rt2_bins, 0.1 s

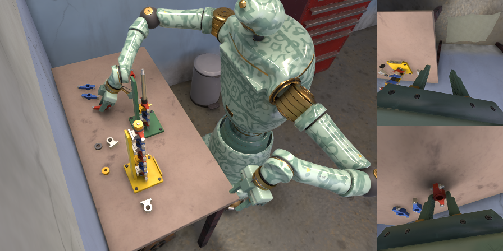R 673 -262 31, 46 -12 -88, 27 96 1, 28. L 403 402 175, 41 -9 -91, 21 98 0, 48. Base. Camera 759 621 1018, -32 -51 -80, -90 44 8

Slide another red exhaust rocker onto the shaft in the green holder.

0 121 115 128 128 128 140 214 128 128 128 128 128 128 144 128 128 128
